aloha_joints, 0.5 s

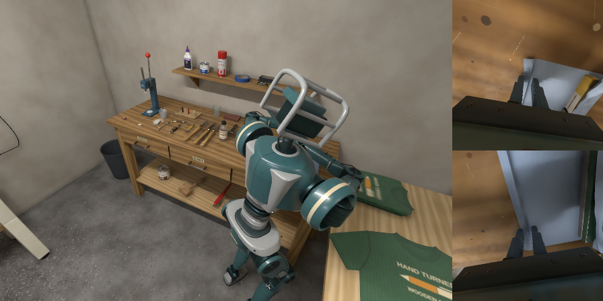R joints 74 -15 -90 80 74 -92 57, 324 171 13, 0 -1 -100, 62 -79 1, 17. L joints 69 56 -77 102 -102 88 83, 455 273 13, 0 0 -100, 62 -79 1, 16. Torso joints 404. Base. Camera -484 -427 836, 42 69 -59, 87 -49 5
[1.210, 0.969, -1.351, 1.779, -1.784, 1.529, 1.457, 0.15, 1.298, -0.267, -1.576, 1.398, 1.299, -1.598, 0.999, 0.16, 0.404, 0.000, 0.000, 0.000]

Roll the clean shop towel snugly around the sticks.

[1.213, 0.935, -1.354, 1.750, -1.785, 1.537, 1.461, 0.04, 1.298, -0.241, -1.577, 1.408, 1.299, -1.596, 0.983, 0.04, 0.404, 0.000, 0.000, -0.001]
